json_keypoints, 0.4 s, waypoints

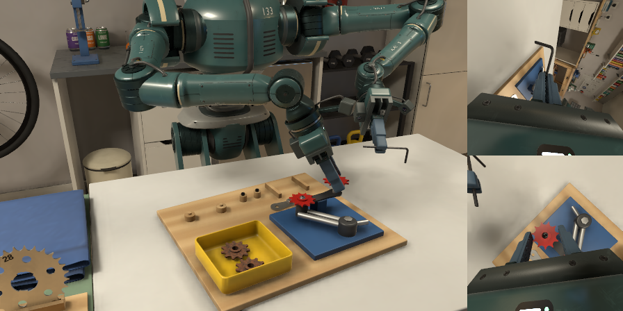R 556 30 891, 21 45 -87, 91 -42 0, 50. L 515 160 926, 80 -35 -49, 45 -19 87, 3. Base. Camera 1187 -393 1271, -87 29 -41, 32 95 -1
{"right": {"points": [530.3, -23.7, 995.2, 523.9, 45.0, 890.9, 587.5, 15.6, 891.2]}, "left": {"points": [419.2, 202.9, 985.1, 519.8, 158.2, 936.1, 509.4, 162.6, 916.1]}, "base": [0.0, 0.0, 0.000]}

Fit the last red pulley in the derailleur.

{"right": {"points": [532.9, -25.2, 985.4, 528.2, 43.4, 882.3, 583.7, 17.7, 880.9]}, "left": {"points": [419.2, 203.5, 984.7, 519.2, 158.4, 935.0, 510.0, 162.3, 917.2]}, "base": [-0.5, -0.3, 0.000]}
